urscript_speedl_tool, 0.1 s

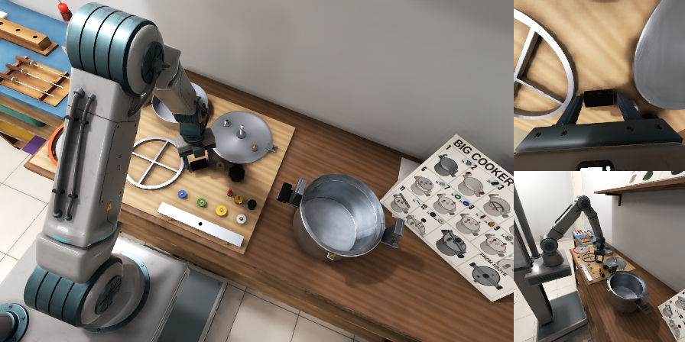R -96 813 442, 6 99 -15, 92 0 39, 65. Base. Camera 1626, 10 88 46, 99 -11 0

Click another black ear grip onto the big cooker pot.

speedl(in_tool([0.001, 0.002, 0.007, 0.00, 0.00, 0.00]), a=5)
rq_move(104)
set_base([0.000, 0.000, 0.00])
